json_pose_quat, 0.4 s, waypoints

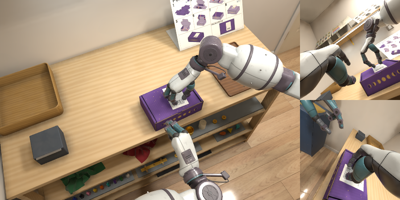R 687 52 913, 0 1 -100, 4 100 1, 22, tips 21 36 154, 30 79 155, 6 79 154. L 537 162 969, 82 4 -57, -57 -3 -82, 30, tips 21 -23 153, 22 -93 155, 9 -54 93. Base. Camera 187 352 1808, 51 -17 -84, -39 -92 -5
{"right": {"position": [0.687, 0.052, 0.913], "rotation": [0.002, 0.021, 1.000, 0.007], "gripper": 0.022, "thumb": [0.021, 0.036, 0.154], "index": [0.030, 0.079, 0.155], "middle": [0.006, 0.079, 0.154]}, "left": {"position": [0.537, 0.162, 0.969], "rotation": [0.335, -0.643, 0.611, -0.317], "gripper": 0.030, "thumb": [0.021, -0.023, 0.153], "index": [0.022, -0.093, 0.155], "middle": [0.009, -0.054, 0.093]}, "base": [0.000, 0.000, 0.000]}

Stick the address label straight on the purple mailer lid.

{"right": {"position": [0.681, -0.015, 0.970], "rotation": [0.001, 0.182, 0.983, 0.009], "gripper": 0.028, "thumb": [0.021, 0.033, 0.153], "index": [0.030, 0.083, 0.155], "middle": [0.006, 0.083, 0.154]}, "left": {"position": [0.536, 0.162, 0.968], "rotation": [0.335, -0.643, 0.611, -0.316]}}
